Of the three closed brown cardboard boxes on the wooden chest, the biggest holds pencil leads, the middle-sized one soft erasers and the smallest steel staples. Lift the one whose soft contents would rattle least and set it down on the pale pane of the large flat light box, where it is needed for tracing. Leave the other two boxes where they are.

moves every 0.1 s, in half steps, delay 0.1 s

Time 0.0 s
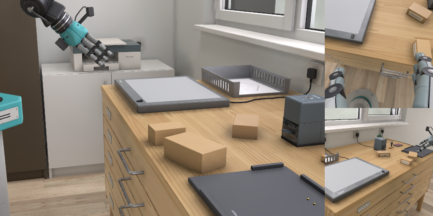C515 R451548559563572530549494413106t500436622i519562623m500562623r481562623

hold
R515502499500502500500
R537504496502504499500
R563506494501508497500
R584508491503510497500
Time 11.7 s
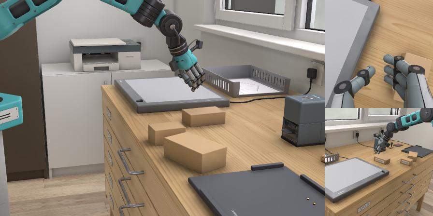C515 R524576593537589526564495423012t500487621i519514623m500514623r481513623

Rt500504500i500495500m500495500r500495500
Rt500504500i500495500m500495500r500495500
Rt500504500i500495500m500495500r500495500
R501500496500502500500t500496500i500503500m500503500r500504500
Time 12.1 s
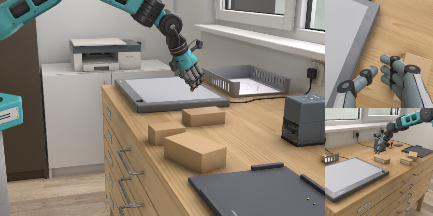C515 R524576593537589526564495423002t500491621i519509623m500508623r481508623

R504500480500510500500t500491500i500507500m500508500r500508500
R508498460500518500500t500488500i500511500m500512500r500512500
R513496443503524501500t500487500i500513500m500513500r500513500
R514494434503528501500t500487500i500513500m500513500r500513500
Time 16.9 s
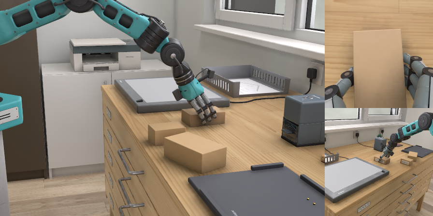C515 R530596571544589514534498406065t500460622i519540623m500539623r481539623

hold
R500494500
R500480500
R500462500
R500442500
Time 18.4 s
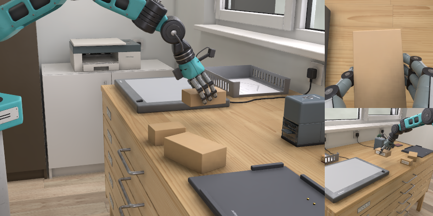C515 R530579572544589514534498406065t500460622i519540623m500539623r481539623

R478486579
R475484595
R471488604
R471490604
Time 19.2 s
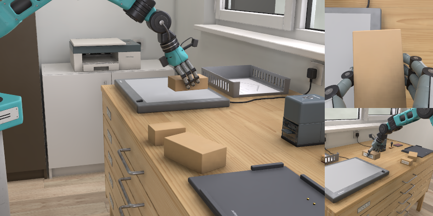C515 R519576610543589514534498406065t500460622i519540623m500539623r481539623

R471498609
R470500607
R471504604
R473508602
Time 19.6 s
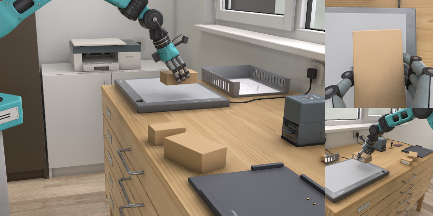C515 R512576633543589514534498406065t500460622i519540623m500539623r481539623

R475514595
R478518581
R480524568
R484528554
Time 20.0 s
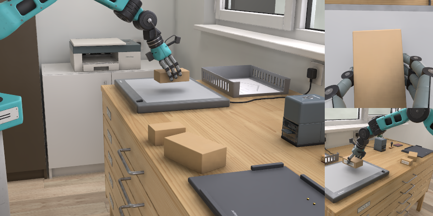C515 R507578651543589514534498406065t500460622i519540623m500539623r481539623

R490534535
R496534518502500499500
R498528507
R499518503
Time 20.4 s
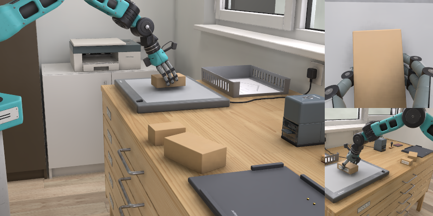C515 R504586661543589514534498406065t500460622i519540623m500539623r481539623

hold
hold
R500504500t500517499i500492500m500491500r500489500
Rt500504500i500498500m500498500r500497500
Rt500499500i500501500m500501500r500501500
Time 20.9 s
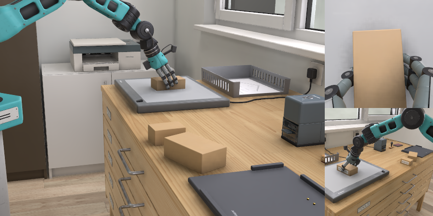C515 R504588661543589514534498406065t500460622i519540623m500539623r481539623

hold
Rt500499500i500501500m500501500r500501500
Ri500501500m500501500r500501500
Rt500497500i500504500m500504500r500504500
Rt500492500i500507500m500507500r500508500
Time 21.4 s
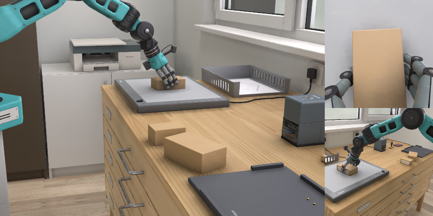C515 R504589661543589514534498406069t500457622i519542623m500541623r481541623

Rt500489499i500510500m500510500r500510500
Rt500489500i500511500m500511500r500511500
Rt500487500i500512500m500510500r500510500
Rt500489500i500511500m500508500r500510500
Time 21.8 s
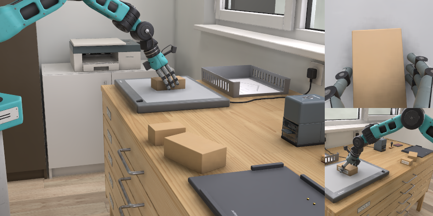C515 R504589661543589514534499406090t500448622i519552623m500552623r481552623

Ri500506501m500509500r500509500
Ri500504500m500506500r500506500
Rt500496500i500502500m500504500r500503500
hold
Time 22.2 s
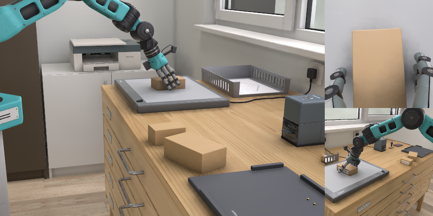C515 R504589661543589514534499406106t500439622i519562624m500562623r481562623

hold
hold
R500494500
R497474499
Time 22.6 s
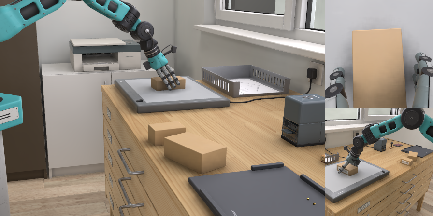C515 R504589661543589514534499406106t500436622i519563623m500563623r481563623

R496450499
R491426497
R484414495
R477412493
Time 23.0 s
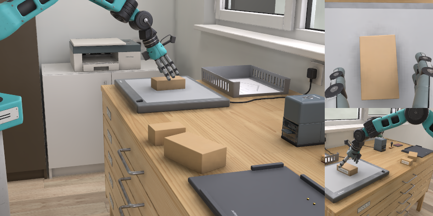C515 R503579661543589514534499406106t500436622i519563623m500563623r481563623

R475424494
R477440493
R481458494
R491480497
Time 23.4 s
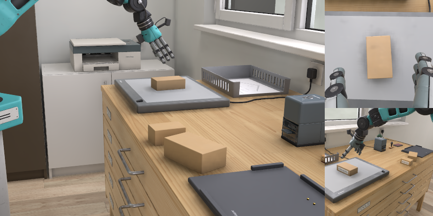C515 R498563659543589514534499406106t500436622i519563623m500563623r481563623

hold
hold
hold
hold
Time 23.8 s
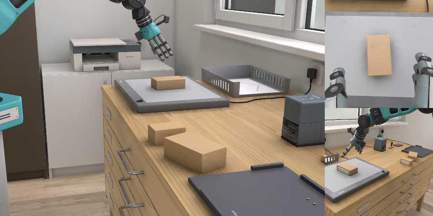C515 R497560659543589514534499406106t500436622i519563623m500563623r481563623

hold
hold
hold
hold
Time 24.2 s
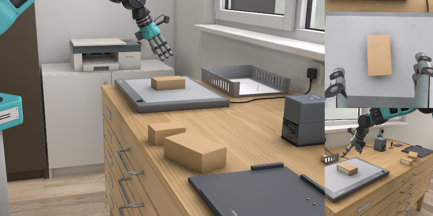C515 R497560659543589514534499406106t500436622i519563623m500563623r481563623

done
